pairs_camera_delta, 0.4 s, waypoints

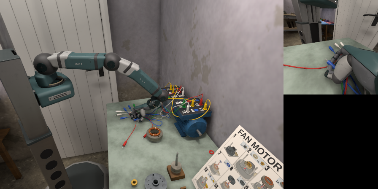R -40 173 1050, -30 95 -2, -83 -25 50, 1, tips 18 35 105, 19 58 107, 6 44 71. Base. Camera 657, -3 -87 -49

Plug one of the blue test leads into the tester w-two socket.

position x=+0 y=+1 z=+1 rotation rx=-0.1 ry=+0.0 rz=+0.0 grip=-1 thumb thumb_x=+1 thumb_y=+11 thumb_z=-6 index index_x=+2 index_y=-11 index_z=-5 middle middle_x=+0 middle_y=+0 middle_z=-4
